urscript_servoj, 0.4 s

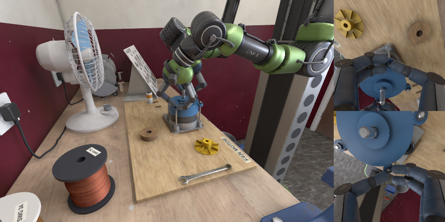R joints -24 13 96 45 -108 98, 457 38 108, -3 4 -100, 52 -86 -5, 5, tips 0 -11 126, 12 13 129, -12 11 129. L joints -6 6 105 22 -74 149, 553 133 107, 4 -3 -100, 79 -61 5, 5, tips 0 11 126, 12 -10 129, -12 -11 128. Torso joints 749. Base. Camera 721 562 322, -27 -86 -44, -95 32 -3
servoj([-0.4255, 0.2275, 1.6718, 0.7900, -1.8878, 1.7164]) # right
rq_move(244) # right
set_thumb([0.000, -0.011, 0.126]) # right
set_index([0.012, 0.013, 0.129]) # right
set_middle([-0.012, 0.011, 0.129]) # right
servoj([-0.0968, 0.0999, 1.8340, 0.3781, -1.2875, 2.6009]) # left
rq_move(246) # left
set_thumb([0.000, 0.011, 0.126]) # left
set_index([0.012, -0.010, 0.129]) # left
set_middle([-0.012, -0.011, 0.128]) # left
set_torso([0.749])
set_base([0.000, 0.000, 0.0000])

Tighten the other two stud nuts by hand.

servoj([-0.4229, 0.2218, 1.6794, 0.7905, -1.8713, 1.7380]) # right
rq_move(255) # right
set_thumb([0.000, 0.004, 0.118]) # right
set_index([0.012, -0.001, 0.123]) # right
set_middle([-0.012, -0.002, 0.123]) # right
servoj([-0.0638, 0.1290, 1.8003, 0.5178, -1.3729, 2.3953]) # left
rq_move(255) # left
set_thumb([0.000, -0.010, 0.111]) # left
set_index([0.012, 0.007, 0.120]) # left
set_middle([-0.012, 0.008, 0.118]) # left
set_base([0.000, 0.000, 0.0001])
